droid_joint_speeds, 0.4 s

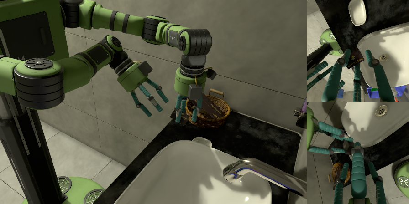R joints 85 -10 -97 97 -142 96 -61, 471 153 229, 74 6 -67, -11 -97 -20, 66. L joints 77 30 -67 76 -104 104 144, 555 175 220, -2 0 -100, 98 18 -2, 43. Torso joints 786. Camera 789 -384 672, -44 70 -56, 84 54 2

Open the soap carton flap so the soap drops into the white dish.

[-0.01, -0.03, -0.03, -0.06, -0.02, -0.03, -0.02, 0.35, -0.01, -0.01, 0.00, -0.03, 0.00, 0.00, 0.08, 0.62, 0.000]
